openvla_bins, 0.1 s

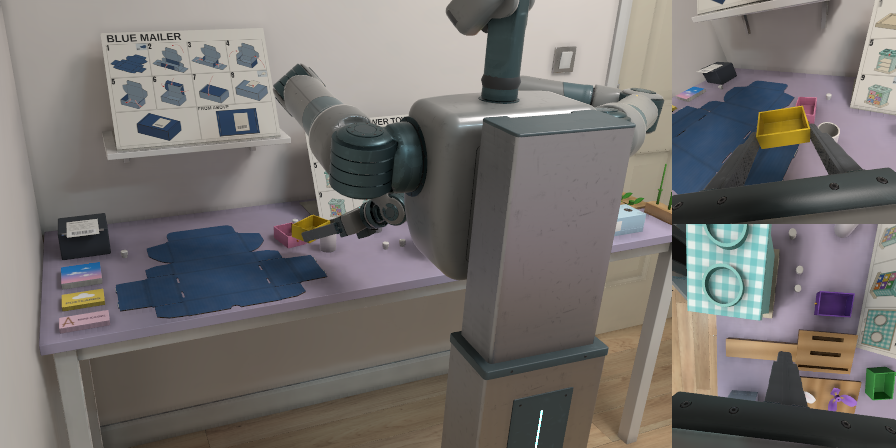R 417 -119 1825, -2 92 39, -30 -38 87, 0. L -41 16 1646, -70 21 68, 61 -31 73, 82. Base. Camera 762, 1 -92 -39

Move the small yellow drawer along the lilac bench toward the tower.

128 128 128 128 128 128 0 146 128 124 129 136 130 157 128 128 128
